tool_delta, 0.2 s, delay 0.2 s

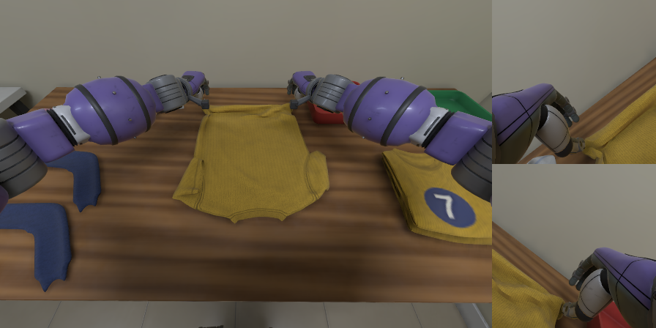R 156 364 571, -7 88 47, -13 -47 87, 31, tips 15 24 124, 21 70 125, 4 70 125, -13 71 122. L -141 364 570, 6 88 47, -12 47 -87, 28, tips 15 -26 124, 21 -68 125, 4 -68 125, -13 -69 121. Base. Head 0 52. Camera 435, 0 78 62, 100 0 0

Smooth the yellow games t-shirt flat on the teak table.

R500500484505504483507t500496500i500504500m500503500r500503500 L500500484495505519506t500503500i500497500m500497500r500497500 B500500500 E500500
